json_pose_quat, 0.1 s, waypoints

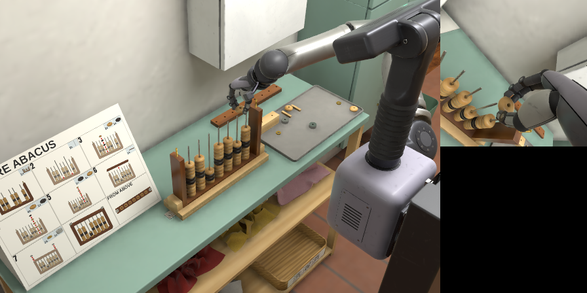R 504 -63 233, -1 0 -100, 100 0 -1, 21, tips 12 22 104, 20 55 105, 6 56 105, -8 36 49. Base. Camera -266 753 1086, 54 -52 -66, -69 -72 0
{"arm": {"position": [0.504, -0.063, 0.233], "rotation": [0.001, -0.708, -0.707, 0.003], "gripper": 0.021, "thumb": [0.012, 0.022, 0.104], "index": [0.020, 0.055, 0.105], "middle": [0.006, 0.056, 0.105], "ring": [-0.008, 0.036, 0.049]}, "base": [0.000, 0.000, 0.000]}

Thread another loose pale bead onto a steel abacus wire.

{"arm": {"position": [0.507, -0.056, 0.233], "rotation": [-0.001, -0.702, -0.712, 0.000], "gripper": 0.007, "thumb": [0.013, 0.026, 0.103], "index": [0.019, 0.052, 0.105], "middle": [0.006, 0.054, 0.104]}}
